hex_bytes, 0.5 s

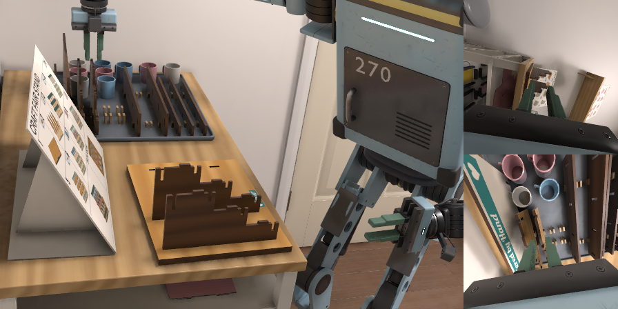R -302 559 1560, 0 100 0, 96 0 27, 19. L 370 673 1033, -93 -1 -36, 1 -100 0, 24. Base. Camera 724, 5 46 89, 99 -12 0

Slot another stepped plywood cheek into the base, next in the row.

7FB7FAA3D8197FD802D29800800800800800800C7F800800800
